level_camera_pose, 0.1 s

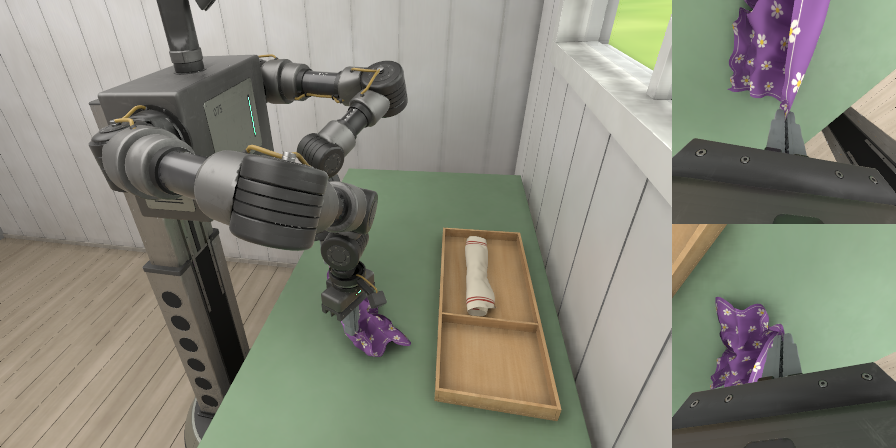R -14 628 608, 0 100 0, -64 0 -77, 2. L -66 627 849, 1 100 0, -98 1 -21, 2. Base. Camera 746, -4 53 85, 100 7 0
R497657402500600500436500423002 L484657462501600500402501479002 B500500500

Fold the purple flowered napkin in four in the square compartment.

R504658404494600498436495423005 L491657464494600498402494479000
